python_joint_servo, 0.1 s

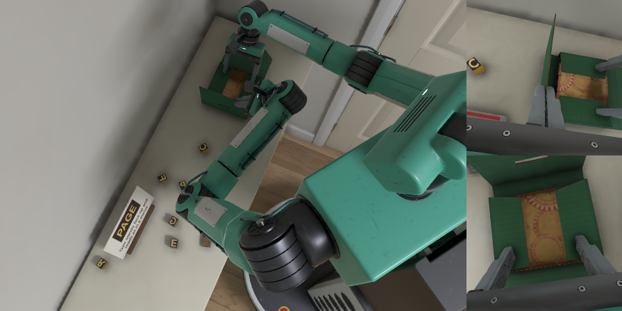R joints 44 3 -37 50 55 -92 78, 635 -23 42, -30 40 -87, 80 60 0, 85. L joints 32 11 -70 102 -8 -112 -83, 519 47 115, 54 40 -74, 59 -80 0, 1. Torso joints 784. Base. Camera 32 366 1419, 26 -16 -95, -52 -85 0
right.servo_j([0.762, 0.045, -0.643, 0.865, 0.967, -1.612, 1.369])
right.gripper.move(0.085)
left.servo_j([0.567, 0.200, -1.215, 1.773, -0.143, -1.950, -1.451])
left.gripper.move(0.001)
torso.move(0.784)
base.move(0.000, 0.000, 0.000)

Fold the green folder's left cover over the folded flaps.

right.servo_j([0.753, 0.045, -0.643, 0.862, 0.963, -1.599, 1.371])
right.gripper.move(0.084)
left.servo_j([0.586, 0.181, -1.206, 1.767, -0.134, -1.971, -1.464])
left.gripper.move(0.000)
